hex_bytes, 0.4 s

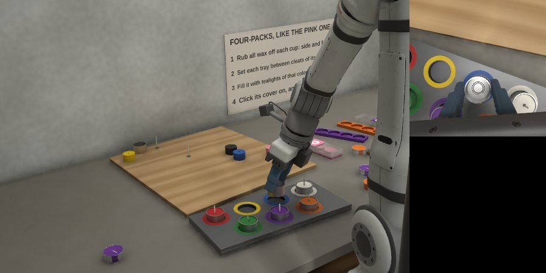R 133 468 948, -29 93 23, 62 0 78, 39. Base. Camera 529, -2 35 94, 100 6 0

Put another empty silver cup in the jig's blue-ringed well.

7ED7FF838800800800A6B800800800
